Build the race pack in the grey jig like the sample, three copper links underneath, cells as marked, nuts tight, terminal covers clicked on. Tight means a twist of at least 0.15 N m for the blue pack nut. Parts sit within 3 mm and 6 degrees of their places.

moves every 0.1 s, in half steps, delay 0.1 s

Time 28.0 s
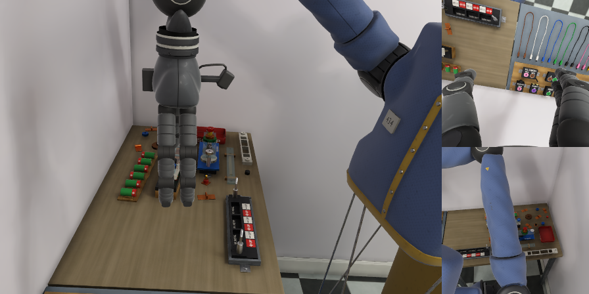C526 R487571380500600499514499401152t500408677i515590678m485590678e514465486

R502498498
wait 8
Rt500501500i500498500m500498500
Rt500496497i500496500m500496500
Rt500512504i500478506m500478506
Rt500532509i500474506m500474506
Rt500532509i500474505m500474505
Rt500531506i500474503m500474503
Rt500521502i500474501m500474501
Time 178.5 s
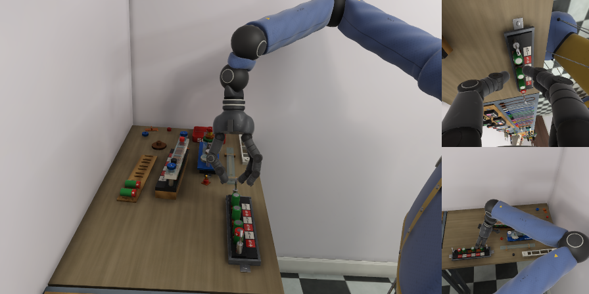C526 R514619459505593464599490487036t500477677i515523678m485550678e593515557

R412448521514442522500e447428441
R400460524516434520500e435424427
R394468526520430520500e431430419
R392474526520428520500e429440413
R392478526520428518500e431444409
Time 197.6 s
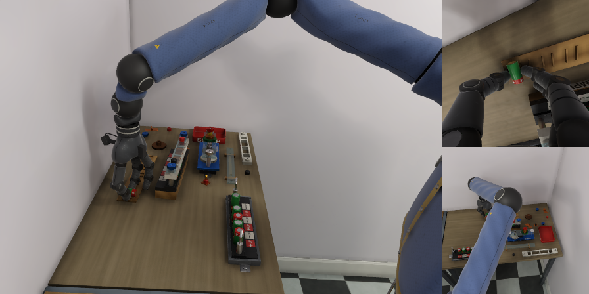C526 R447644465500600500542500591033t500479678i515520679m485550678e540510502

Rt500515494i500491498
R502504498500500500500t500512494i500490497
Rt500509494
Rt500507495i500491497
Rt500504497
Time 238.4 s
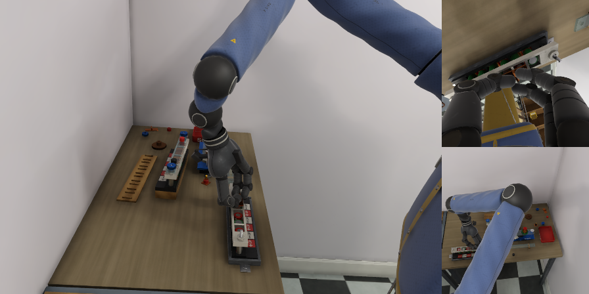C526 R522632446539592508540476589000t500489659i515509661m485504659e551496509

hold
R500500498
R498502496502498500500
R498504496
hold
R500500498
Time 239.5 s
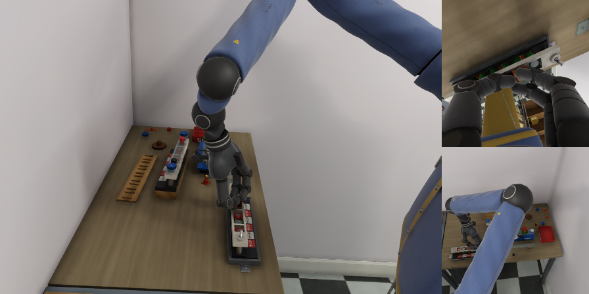C526 R521634445532594509541478589000t500489659i515509661m485503659e553496511

R502500498500500510500
R502500498500500506500
R502500498500500504500
R502500498
R502500498500500502500
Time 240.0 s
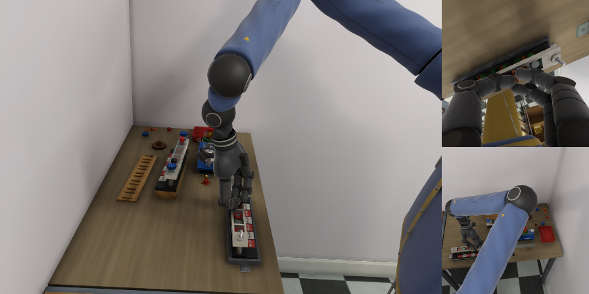C526 R522634445526596508542481589000t500488660i515508660m485503659e554496514

R502500498
R502500498
hold
hold
hold
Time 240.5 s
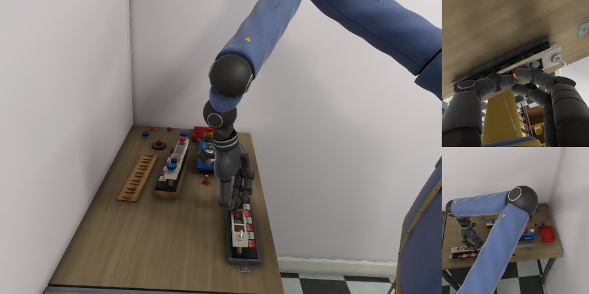C526 R522635445526596508542481589000t500488660i515508660m485503659e555496514

Rt500502499i500496498m500499500
Rt500500499i500499500m500499500
Rt500498500i500502500m500502500
Rt500497500i500503500m500503500
Rt500496500i500505500m500505500
Rt500492500i500509500m500513501
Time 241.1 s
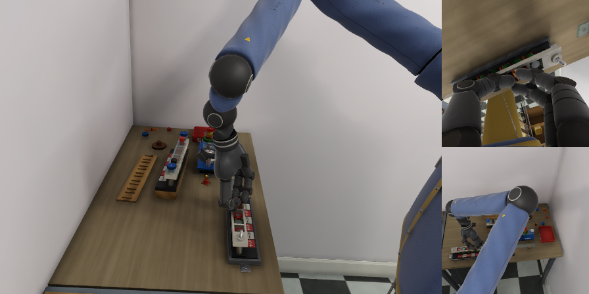C526 R522635445526596508542481589000t500486660i515510660m485505659e555496514

Rt500495499i500507500
Rm500509501
hold
hold
Rm500501500
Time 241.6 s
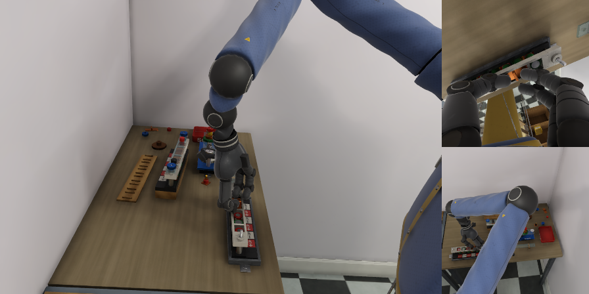C526 R522635445526596508542481589015t500480659i515518660m485518660e555496514

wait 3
R500484496502502500500t500498500i500503500m500503500
R498468500502504500500
R494448510504516502500t500498500m500502500e524468506
R486436526508532506500
R467442555514548510500
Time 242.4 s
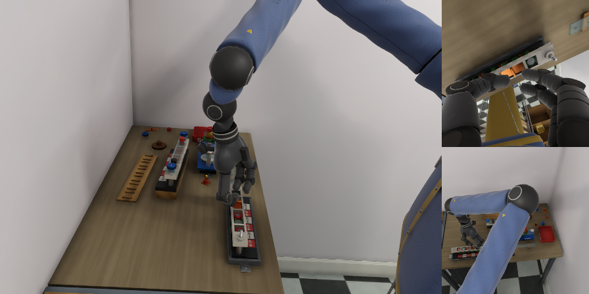C526 R520627447525596509550480584019t500479659i515521660m485520660e560489516

R453456581516558510500
R444472593516566510500e532486527
R444484595518570512500e528474510
R446492593518572514500e522490514
R447492591518574516500
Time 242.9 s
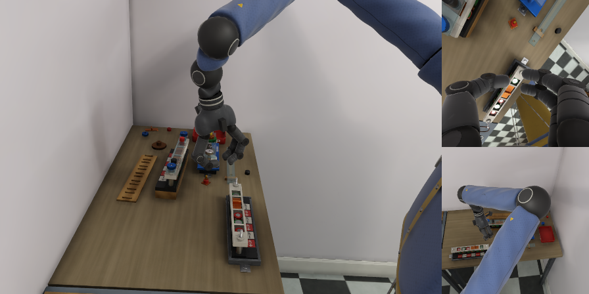C526 R507618471520598509590478537020t500478659i515521661m485520660e569485523

R449494589518576516500
R451496587516576516500
R451496585516576516500e508526526
R451494583516578516500e506524522
R453494579514578516500e506528524
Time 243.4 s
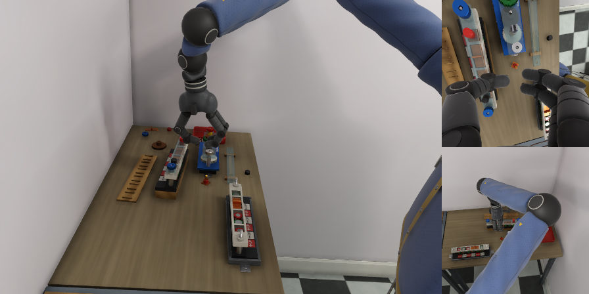C526 R494617495514599509595489470020t500478659i515521661m485520660e573490530

R453494579512578516500e504532524
R453494579512578516500e502512508
R455496579510578518500e498504502
R455494575510578518500e498518510
R455494577508578518500e496532516
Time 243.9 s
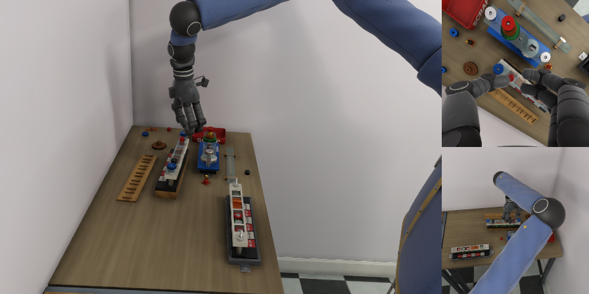C526 R479616520507599511541507409020t500478659i515521661m485520660e574495535

R453496579506578518500
R453494579506578518500
R453494579506578518500
R451492581504578518500
R451494581502578518500
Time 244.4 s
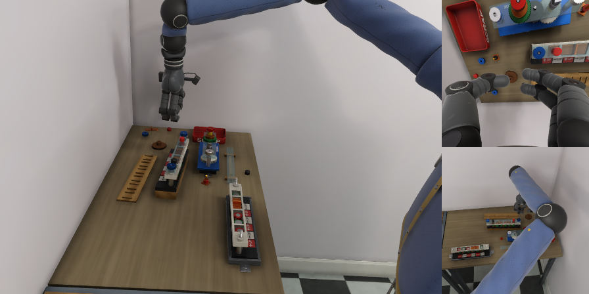C526 R466615543500599512465511407020t500478659i515521661m485520660e572505539

R449494583502578520500e474544498
R449494587502576518500e468546489
R447496587500574518500e458550481
R445502589500574518500
R447514589500574518500e439566461
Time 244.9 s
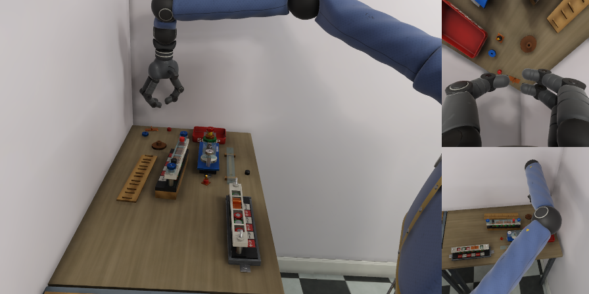C526 R451614569493599513410500456020t500478659i515521661m485520660e562517535

R451540579498568518500e435574455
R457560567498562518500
R469570544500552514500
R486572522500540512500
R494554504500526508500
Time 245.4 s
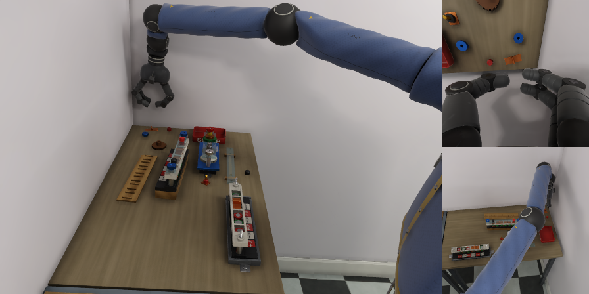C526 R440629588488598514402486514020t500478659i515521661m485520660e550537527

R502532500500514506500
R500512492502506504500
R502502494
hold
hold
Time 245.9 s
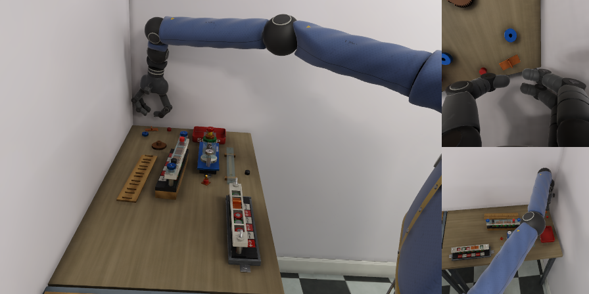C526 R440635589486598515404483524020t500478659i515521661m485520660e551540528

hold
hold
hold
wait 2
R506496494
R508496494
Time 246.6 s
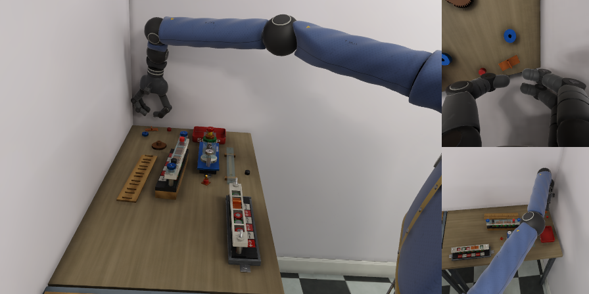C526 R440635588486598515404483524020t500478659i515521661m485520660e551540529

hold
R504498496
hold
R504500494
R506510494
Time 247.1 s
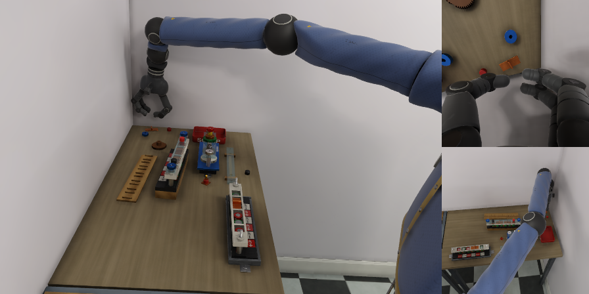C526 R440636588486598515404483524020t500478659i515521661m485520660e552539529

R508524494500502500500
R508546494498504498500
R506558494
R502548494500502500500
R504528496
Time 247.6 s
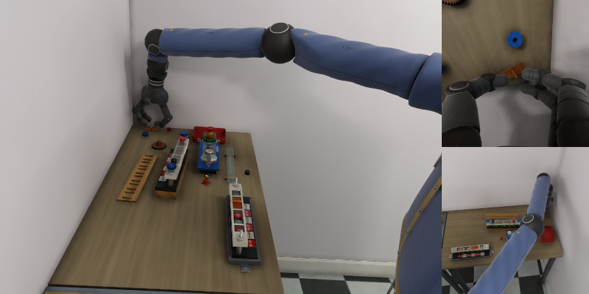C526 R441648588488598515405484526020t500478659i515521661m485520660e550547529

R504508494
hold
R504498496
hold
hold
hold
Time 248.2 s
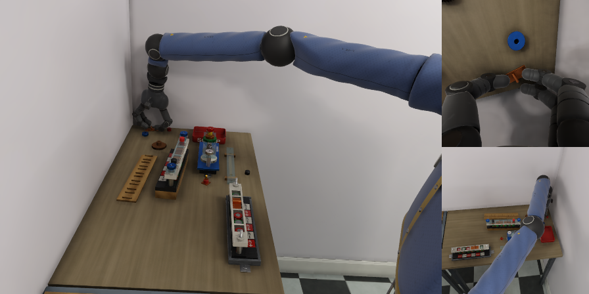C526 R441650588487598515405484526020t500478658i515521661m485520660e551548529

Rt500505500i500494499m500495500
hold
Rt500505500i500495500m500495500
Rt500503500i500495500m500495500
Rt500503500i500495500m500495500
Rt500503500i500495500m500495500
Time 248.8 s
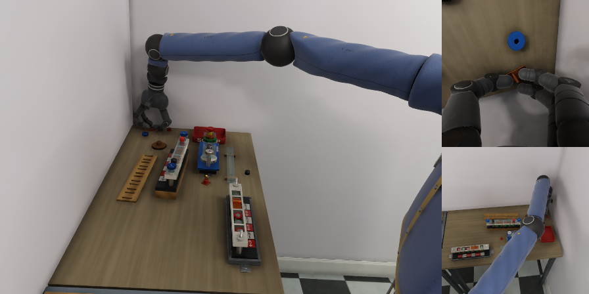C526 R441650588487598515405484526007t500484658i515514660m485514660e551548529

Rt500503500i500495500m500495500
Rt500504500i500495500m500495500
Rt500504500
Rt500499500i500499500m500499500
Rt500501498i500498498m500499499
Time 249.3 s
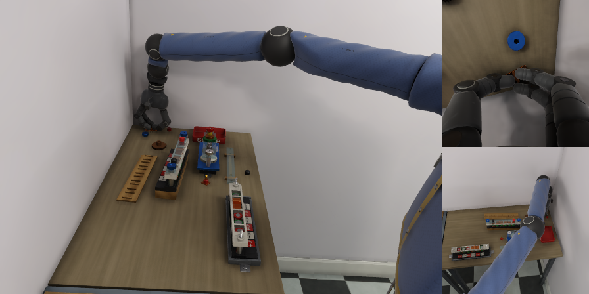C526 R441650588487598515405484526000t500488659i515509661m485507660e551548529

Rt500503497i500497497m500498498
Rt500504497i500496498m500497498
hold
Rt500504498
Rt500502499i500497499m500501501
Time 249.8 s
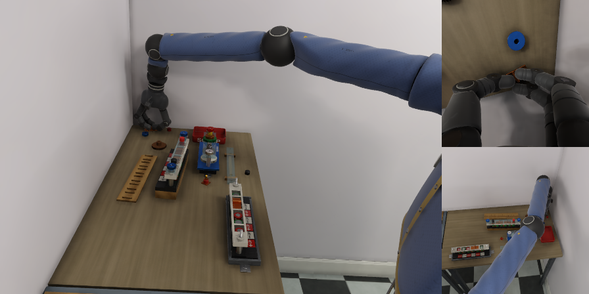C526 R441650588487598515405484526000t500488658i515508660m485505658e551548529

hold
hold
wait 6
R504488496
R504478496
R504458496
